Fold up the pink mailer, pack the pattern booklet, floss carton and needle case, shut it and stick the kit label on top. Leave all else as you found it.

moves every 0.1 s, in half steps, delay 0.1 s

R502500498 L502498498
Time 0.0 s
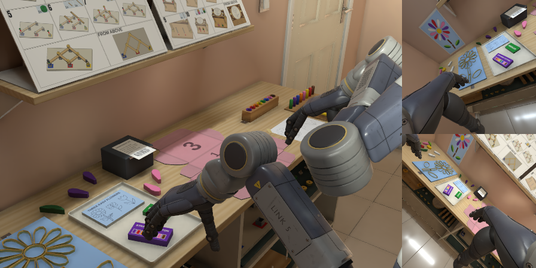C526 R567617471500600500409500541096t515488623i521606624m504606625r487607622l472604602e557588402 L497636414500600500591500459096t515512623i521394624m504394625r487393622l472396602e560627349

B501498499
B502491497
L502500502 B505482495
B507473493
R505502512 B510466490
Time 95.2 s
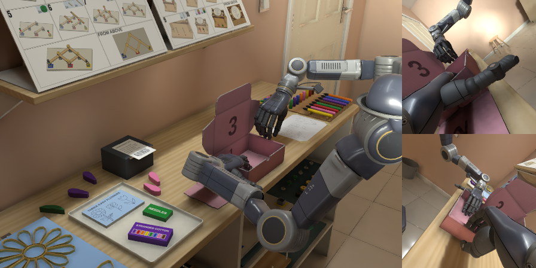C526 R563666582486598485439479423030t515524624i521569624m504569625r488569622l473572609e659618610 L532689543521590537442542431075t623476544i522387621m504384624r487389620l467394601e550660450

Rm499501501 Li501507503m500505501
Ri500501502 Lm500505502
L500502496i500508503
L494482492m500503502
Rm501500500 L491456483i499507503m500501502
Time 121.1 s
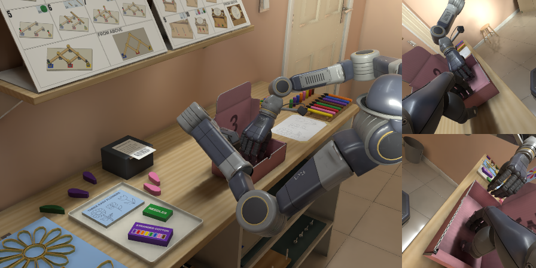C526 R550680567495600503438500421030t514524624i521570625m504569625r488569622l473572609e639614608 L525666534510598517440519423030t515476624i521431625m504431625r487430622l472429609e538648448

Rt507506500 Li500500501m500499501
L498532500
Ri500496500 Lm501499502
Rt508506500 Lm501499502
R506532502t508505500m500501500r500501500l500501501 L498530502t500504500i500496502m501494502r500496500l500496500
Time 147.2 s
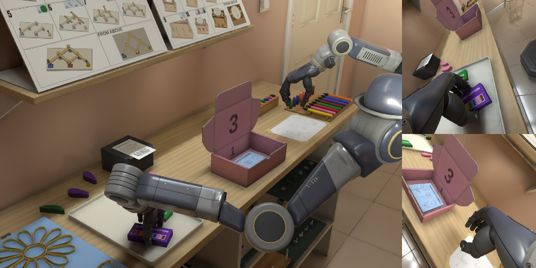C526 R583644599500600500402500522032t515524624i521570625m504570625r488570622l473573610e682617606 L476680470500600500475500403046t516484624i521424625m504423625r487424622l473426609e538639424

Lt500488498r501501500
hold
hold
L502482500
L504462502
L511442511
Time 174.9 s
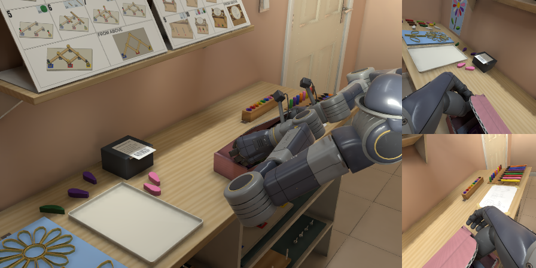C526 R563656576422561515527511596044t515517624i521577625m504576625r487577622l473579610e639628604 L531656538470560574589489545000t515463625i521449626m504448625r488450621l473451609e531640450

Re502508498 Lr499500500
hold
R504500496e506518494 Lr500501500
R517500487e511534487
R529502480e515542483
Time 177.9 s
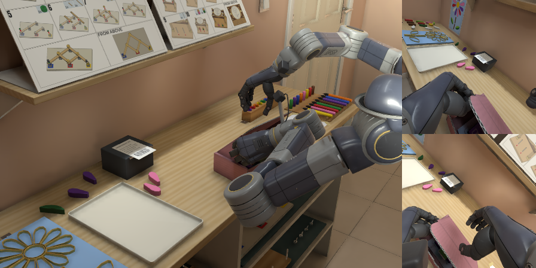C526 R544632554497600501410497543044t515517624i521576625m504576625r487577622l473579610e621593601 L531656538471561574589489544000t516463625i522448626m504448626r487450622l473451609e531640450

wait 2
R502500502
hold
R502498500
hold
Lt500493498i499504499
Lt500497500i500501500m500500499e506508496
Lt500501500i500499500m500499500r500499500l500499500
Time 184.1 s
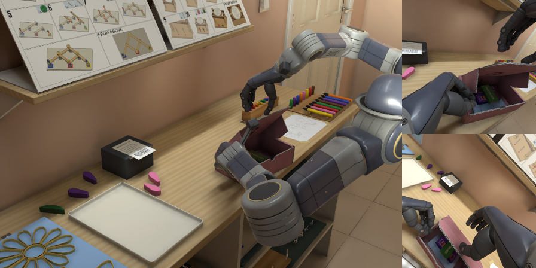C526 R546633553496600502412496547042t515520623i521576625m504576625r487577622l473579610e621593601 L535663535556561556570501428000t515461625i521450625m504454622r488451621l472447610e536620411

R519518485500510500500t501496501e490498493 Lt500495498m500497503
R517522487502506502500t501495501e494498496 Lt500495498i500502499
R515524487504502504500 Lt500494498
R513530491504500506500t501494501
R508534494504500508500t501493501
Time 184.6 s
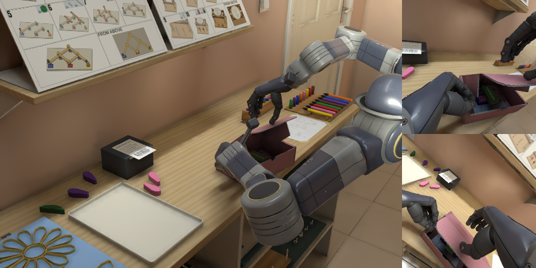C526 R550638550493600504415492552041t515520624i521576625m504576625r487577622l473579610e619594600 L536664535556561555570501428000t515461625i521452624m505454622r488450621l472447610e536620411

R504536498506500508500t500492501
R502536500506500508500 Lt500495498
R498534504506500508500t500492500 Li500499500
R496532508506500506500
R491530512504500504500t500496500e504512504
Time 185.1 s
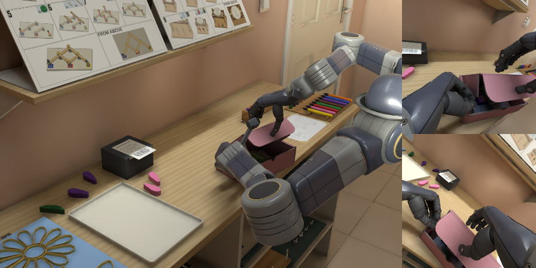C526 R550646550486599508416484551049t515513624i521576625m504576625r487577622l473579610e619599600 L536664535556561555570501428000t515461624i521451624m505454622r488450621l472447610e536620411

R487528517t500499500e506510504 Lm499497503
R485524521504500506500t500502500i500499500m500499500r500497500l499499500e506510504
R485522519505500510500t500510500i500496500m500498500r500494500l499495500e506510504
R489514513
R496506508
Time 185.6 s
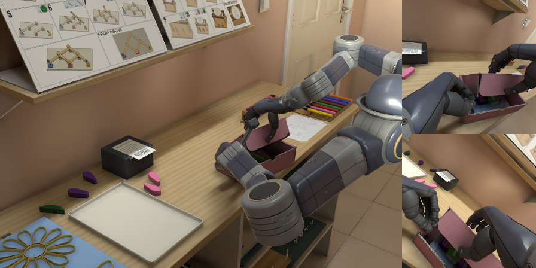C526 R547651553481598511417478551047t515513624i521574625m504575625r487572622l472575610e620601601 L535664535556561556570501428000t515461624i521450625m504454622r487450621l472447610e536620411

L506520498
Rt501508499
R498504506502500500500 L506518498
L508506496
L508494494
R498504504 L503494488
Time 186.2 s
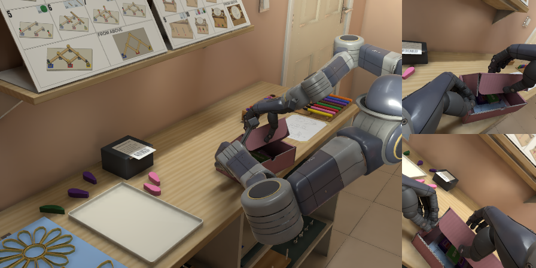C526 R546652554481598511417478551045t515515624i521574625m504575625r487571622l472574610e620600601 L536663534557562554569500428000t515460624i521450625m504452624r487450621l472447610e535619411

Rt501504500i500499500 L493500482
Rt501502500i499500500m500501500 L495512486
Rt501501500 L500524496
Rt501501500i500501500 L504530500e506520502
L508532502t500490497i500506499m500500501e504518506
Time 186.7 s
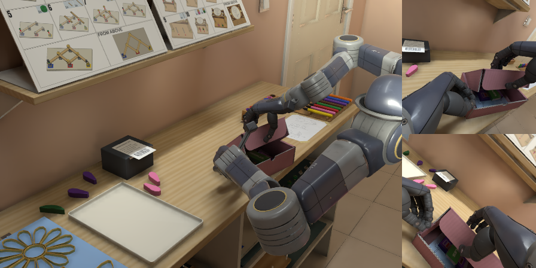C526 R546651553481597512417478550047t515514624i520576625m504575625r487571622l472574610e620600601 L534666531556561555570501428000t519459624i521448625m504452624r487450621l472447610e539624409

Rt501504500i501497500 L508530504t500476489i499515494m501505497e500514508
Rt501506500i500495500m500499500 Lt500464480i497524488m501509495e498508508
Lt498464479i496525487m501508495
Rt502508500i500493499m500498500r500499500l500498500 Li494524488m500504498
Lt498469480i495526487
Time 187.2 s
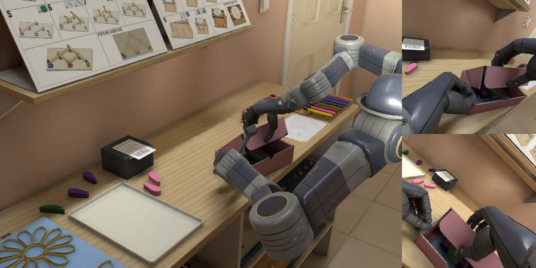C526 R546652554481597512417478551047t515514624i520577626m504575625r487571622l472573610e620600601 L535666532557560556569501428000t522452622i522445627m505460619r487450621l472447610e540625409

R502508504502500504500i501494499 Li496527487
R508516506506502508500t501506499i500495499
R512522507505504510500t501504500i500496500 L504522504
R512526505506504508500t500503500i500497500m500500499
R512528503506502506500t499502500
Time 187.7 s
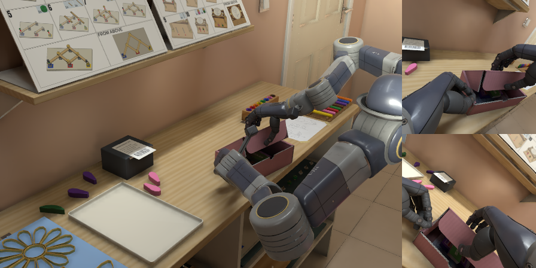C526 R548655554474595516420470551047t517514625i521576626m504575625r487570622l472572610e620604601 L535667532557560556569501428000t522451621i523445627m505460620r487450621l472447610e540625409

R510528501504500504500i500498500
R510528499502500502500t497503500m500499501
R512530497500502498500t497507499i499494499m500498500
R508524498t498509499m500497500
R504514504e498500500
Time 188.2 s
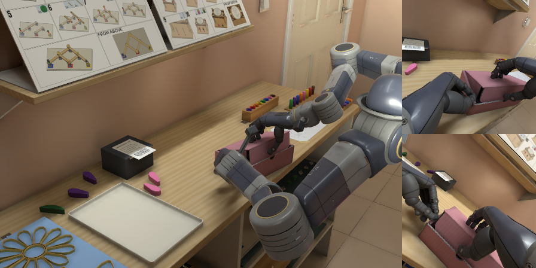C526 R550660551471594518421466551049t516513625i521576625m504577625r487570622l472572610e619608600 L535667532557560556569501428000t522451621i523445627m505460620r487450621l472447610e540625409

Rt500509499e498492500
hold
hold
R505506510493500486500i500496500m500497500r500501500l500501500
R509508513485500475500t499505500i500498500m500499500r500504500l500504500
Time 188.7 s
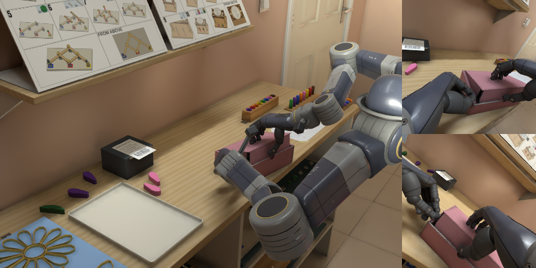C526 R551661552475595516419470551047t516515624i521577625m504577625r487570622l472572610e619606600 L535667532557560556569501428000t522451621i523445627m505460620r487450621l472447610e540625409

R511508515484502473500t499501500i500501500m500501500r500507500l500507500
R513508515484502471500t499499500i500501500r500508500l500508500
R513506515482500471500t499499500r500505500
R511506513482500473500e514492507
R507512510484500473500i499499500m499499500e508496504
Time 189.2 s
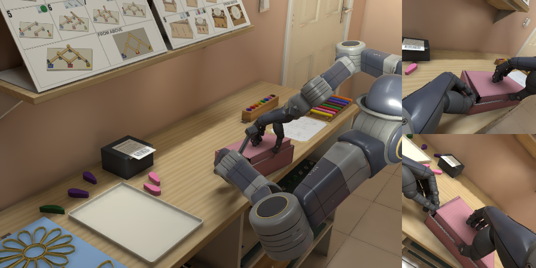C526 R554661553500600499415500553050t515515625i522580626m505580625r487578622l472581610e624605603 L535667532557560556569501428000t522452621i523445627m505460620r487450621l472447610e540625409

R506518508484500471500i499498500e500502500
R504526508482500471500i498497500m499498500e498510498
R502528508484500473500i498496500m500499500e494514496
R498516506491500483500i499497500e494506498 Lt499470481
R506516502497500490500
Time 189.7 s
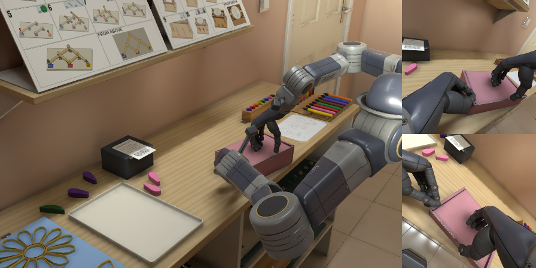C526 R554664554518598488417521552047t515515625i520577625m504577625r487579622l472581610e623606603 L535667532557561556569502428000t522451621i523444627m505460620r487450621l472447610e540625409

Rm500501500
Rm500501500
L502516504t499471482i495527487m500499500r500499500
Rm501502500 L500494502t497482489i497518491m500494502r500495501l499496500
Ri500500501 L492468496t494504499i499500498m498482504r500488501l499490500
L473442478498498502500t495521503i498491499m499476505r500484500l499488500e503464480
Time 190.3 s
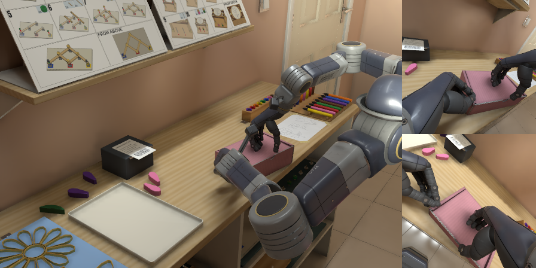C526 R554664554518598488417522552047t515515625i521576625m504577625r487579622l472581610e623606603 L535665531557562555569500428000t518450620i526446626m504457621r487447622l472445609e539622408

R512512499i500503501 L452434461499496510500t498525505i497487500m499482504r500488499l501487500e512460471
R512490499m500503501 L440446466496488530500i498489500m501488502e501430476
R510468501498498496500i500503501 L439460482493478544500r500498500e484382495
R506464506498492504500i500501500m499499500 L456474495496482538500i499498500e479374515
R509476511500486508500 L480484503498492526500e485418519
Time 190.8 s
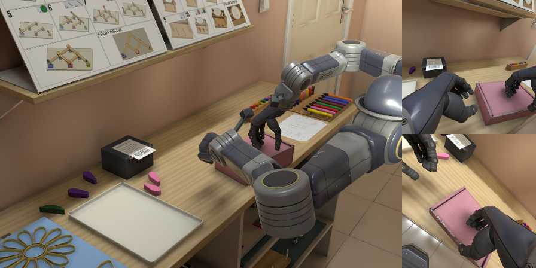C526 R555659554519597487417523551050t515515625i521579626m505580625r487579622l472581610e625603603 L519652525534574558575515436025t515473624i522433626m504434625r487432621l473431610e538598405

R509486511499484510500i500499499 L490490501499492518500e496484508
R510490509499484510500 L488492501499492516500e505542490
R510490507499486510500 L482492499499492518500
R508488508499486510500 L482492499499490518500
R511490515499476516500 L474490502496488528500
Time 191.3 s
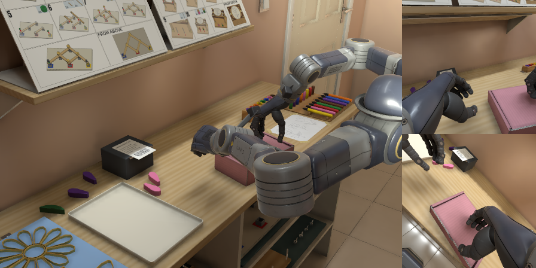C526 R557655557511599489408514537048t515515625i521578625m504579625r487579622l472581610e634604607 L513649525514580558576529442026t515474625i521433626m504433625r487432622l473431610e539607403

R521494521499462524500e589522523 L458488505495482542500
R524494530496452530500 L439488510495476552500
R526496534496448532500 L427494518495472558500e511620555
R526498534496450532500 L422506523493474554500e508604565
R522498531498452532500 L426518530495482542500
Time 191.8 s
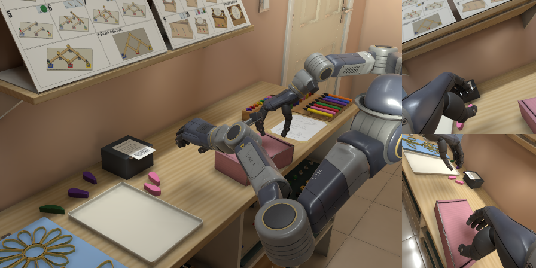C526 R561654564492599487400491498048t515515625i521578625m504579625r487579622l472581610e663613610 L496647528470579553568557454026t515474625i521433626m504433625r487432622l473431610e542637413

R518498531498454532500 L430526530496486532500
R518498531498454530500 L434530530497490524500
R518496533498454530500e530594460 L440532532497492518500
R518498533498452530500e509602454 L444532533499492516500
R518500533498450532500e490574465 L448530531499494516500
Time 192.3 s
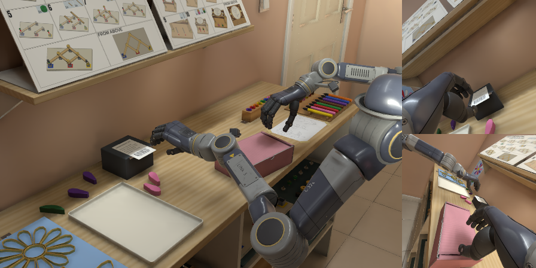C526 R565653573471593476417463458048t515515625i521578625m504579625r487579622l472581610e676634601 L476655536445570546558571459026t515474625i521433626m504433625r487432622l473431610e544651430

R513500523501464524500 L467520520
L490506505500500504500
L500498498
hold
R502500498
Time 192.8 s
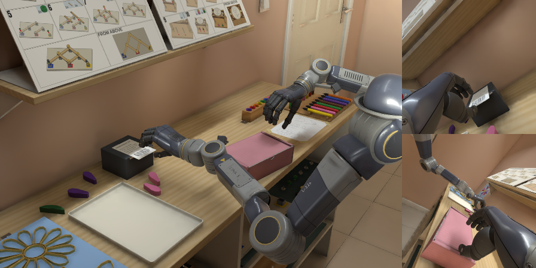C526 R567653576464588470433453443048t515515625i521578625m504579625r487579622l472581610e675639599 L470658540441567544554574460026t515474625i521433626m504433625r487432622l473431610e545653434

hold
hold
R502500498 L500498498
hold
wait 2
L498518502
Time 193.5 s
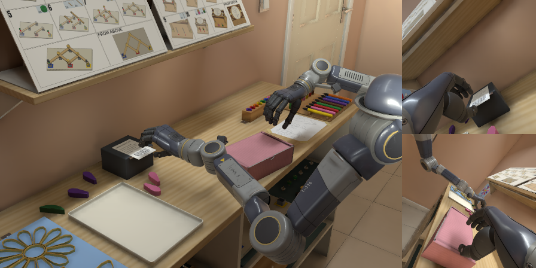C526 R567653577464588470433453443048t515515625i521578625m504579625r487579622l472581610e675639599 L470658540441567544554574460026t515474625i521433626m504433625r487432622l473431610e545653434

L492536506500498500500e513518519
L485534513e504512526
L477520517
L475508519
L475500517
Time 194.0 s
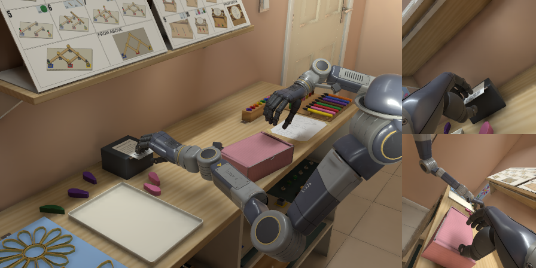C526 R567653577464588470433453443048t515515625i521578625m504579625r487579622l472581610e675639599 L465665543440567544554574460026t515474625i521433626m504433625r487432622l473431610e545655441

L485496511
hold
hold
hold
hold
hold
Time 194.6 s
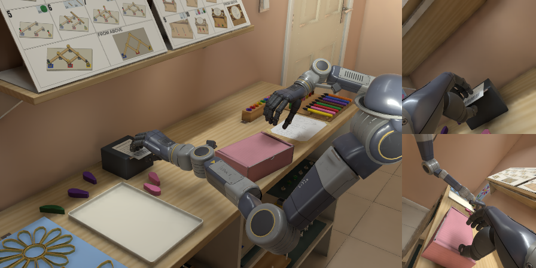C526 R567653577464588470433453443048t515515625i521578625m504579625r487579622l472581610e675639599 L462665545440567544554574461026t515474625i521433626m504433625r487432622l473431610e544654443

L500500496
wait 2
L502498498
hold
Lt500494500i500505500m500504500r500504500l500504500
Li500506500m500505500r500505500l500505500
Lt500494500i500506500m500505500r500505500l500505500
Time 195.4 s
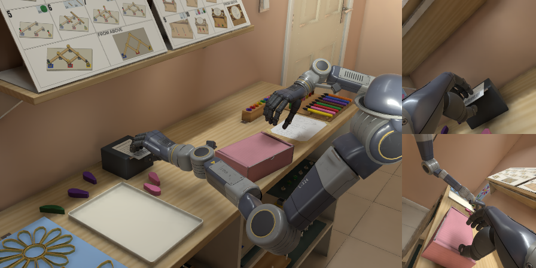C526 R567653577464588470433453443048t515515625i521578625m504579625r487579622l472581610e675639599 L462665545440567544554574461017t515469625i521437626m504437625r487436622l473435610e544654443

Lt500495500i500506500m500505500r500505500l500506500
Lt500495500i500506500m500505500r500505500l500506500
Lt500495500i500506500m500505500r500505500l500506500
Lt500495500i500502500m500505500r500505500l500506500
Lt500494499m500500499r500505500l500506500
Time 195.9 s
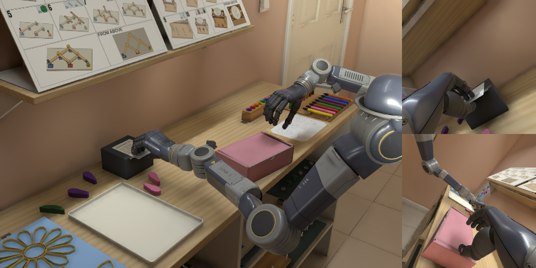C526 R567653576464588470433453443048t515515625i521578625m504579625r487579622l472581610e675639599 L462665545440567544554574461008t515465625i522442626m504441626r487443622l472442610e544654443

Lt501494498i499506498m500502499r500506500
Lt501493497i499508497m500503498r500505500
Lm500504499r500502499l500502500
Lt501494498r501503499
Lr501504498
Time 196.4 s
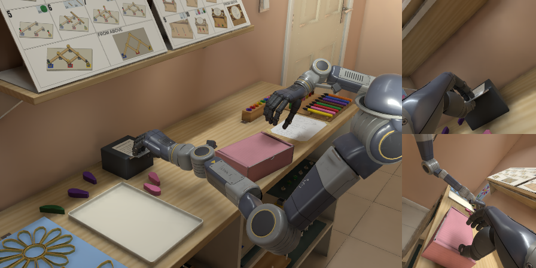C526 R567653577464588470433453443048t515515625i521578625m504579625r487579622l472581610e675639599 L462664545440567544554575461003t515461623i521444625m504443625r487446622l472448610e544654443

Lt501494499i500507498r501503499
Lt501493498m500503499
Rt500505500i500496500m500496500r500496500l500498500 L502500498t501492498i499508498
Ri500495500m500495500r500495500l500497500 L504486496t501492497m500504498
Rt500505500m500495500r500495500 L510468493t501491497i499509496r500504498
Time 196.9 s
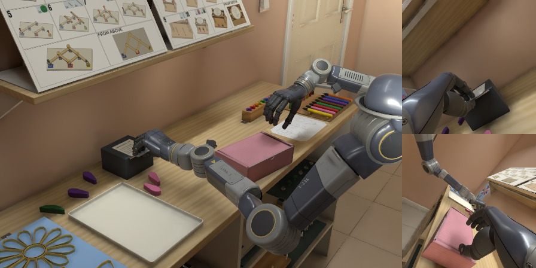C526 R567653577464588470433453443042t515518625i521575625m504576625r487576622l472579610e675639599 L462663545440567544554574460000t515459623i521445626m504444625r488446622l472448610e543654442

Rt500505500i500496500m500495500r500495500l500497500 L517450489t500491497i499510496m500504498l500501500
Rt500504500i500496500m500495500r500495500l500497500 L521442485t500491497m500503499r500501500e478466473
Rt500504500i500496500m500495500r500495500l500497500 L523438481t501490496e478464471
Rt500505500i500496500m500495500r500495500l500496500 L529438478t501489496i500509497m500504499e482466467
Rt500505500i500496500m500495500r500495500 L544436469t501488495i500510496r500501500e490470459
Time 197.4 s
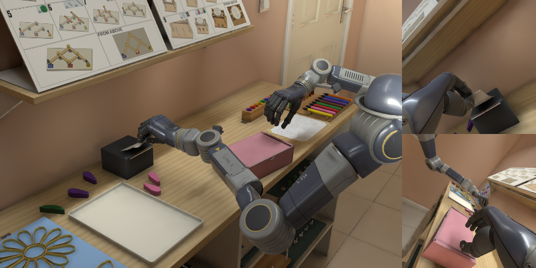C526 R567653577464588470433453443029t515524625i521569625m504568625r487568622l472575610e675639599 L468648541440567544554574461000t515457623i520447625m504445625r488449621l472449610e538646434

Rt500505500i500496500m500495500r500495500l500496500 L561434460500502500500t501487495e501474448
Rt499505500i500496500m500495500r500495500l500496500 L583444453500510500500t501486494i499511495m500505497r500502499e512476435
Rt499505500i500496500m500495500r500495500l500496500 L597456456500522500500e521472421
Rt500505500i500496500m500495500r500495500l500495500 L595474480502542500500e517456421
Rt500505500i500496500m500495500r500495500l500495500 L588490507502558500500e504432430
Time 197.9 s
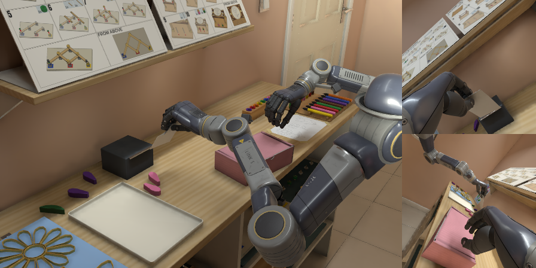C526 R567653576464588470433453443015t515532625i521563625m504560625r487560622l472569610e675639599 L491635531449566554546575452000t515457623i521448625m504446624r488451620l472449610e542638415

Rt500505500i500496500m500495500r500495500l500494500 L577500523502564500500e487414451
Rt500505500i500496500m500495500r500495500l500494500 L568504530502566500500
Rt500506500i500496500m500495500r500494500l500494500 L564506534502566498500
Rt500506500i500495500m500495500l500494500 L564506534504564498500
Rt500505500i500495500l500494499 L564504534504564500500
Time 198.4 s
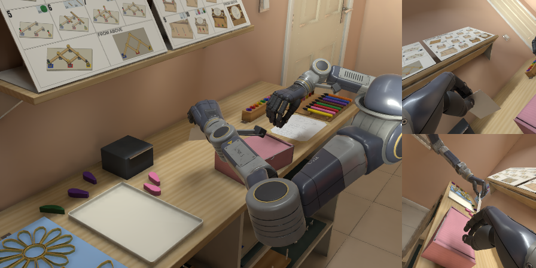C526 R567653576464588470433453443000t515540625i521557625m504553625r487552622l472560610e675639599 L511636540489565575511576436000t515457623i521448625m504446624r488451620l472449610e535615410

Ri500495500l500494499 L564504536502566500500
Rt500501499i500497500l500495500 L564506538502566500500
Rt501512496i500495498m501497499 L564506540502564500500
Rt503525489i499488495m501493497 L566506540502564500500
Rt504530486i499485493m501492496 L566506538502564500500
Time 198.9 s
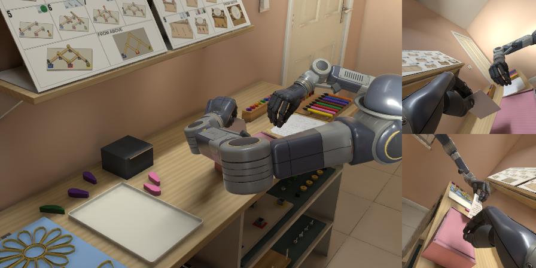C526 R567653577464588470433453443000t515545624i521554626m504550625r487551622l472553610e675639599 L530638551535564569472577443000t515457623i521448625m504446624r488451620l472449610e523605432

Rt502519491i499489495m500495497 L562504536502558500500
Rt501507497i500495498m500498499 L552504531502548500500
Rt500499500i500499500m499500500 L531502518500530500500
Rt500500499 L512498503
hold
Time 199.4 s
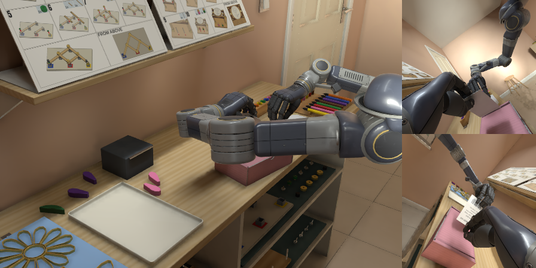C526 R567653577464588470433453443000t515544624i522555626m504550625r487551622l472553610e675639599 L542639557557563552453577457000t515457623i521448625m504446624r488451620l472449610e520606452

Ri500498499
hold
Rm501499499
L502500500
L502500500t500486495m501505498
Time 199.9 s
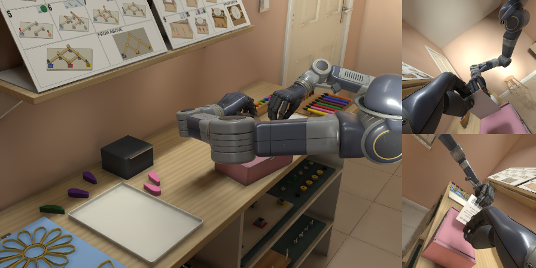C526 R567653577464588470433453443000t515544623i522554626m504550625r487551622l472553610e675639599 L542639557557563552454577457000t515457623i521448625m504446624r488451620l472449610e520606452

hold
Ri499498499m500499500
hold
hold
R494504492 L513514511
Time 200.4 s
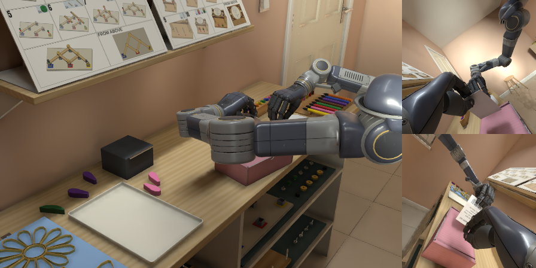C526 R567653577464588470433453443000t515544623i521554625m504550625r487551622l472553610e675639599 L542639557557563552454577457000t515457623i521448625m504446625r488451620l472449610e520606452

R489508485 L525532522
R483512481 L521540517
R477514479 L510540507498500502500
R474516472t500503499 L496538492498500504500
R474516470e474502502 L487538481496500506500
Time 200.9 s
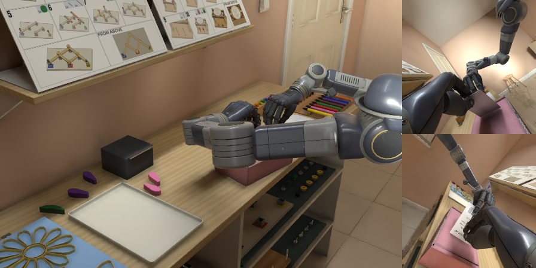C526 R562657571464588470433453443000t515544623i521554625m504550625r487551622l472553610e670641599 L545650560556565552453576456000t515457623i521448625m504446625r488451620l472449610e521611456

R475516474500498500500t500504499i500497499e476500503 L483540481491498512500
R479514479e478504501 L485540485487500515500
R485510483e484506499 L491536489483500517500
R491506487e490504499 L498530494483500517500
R496502494t500503499 L500516496489500511500
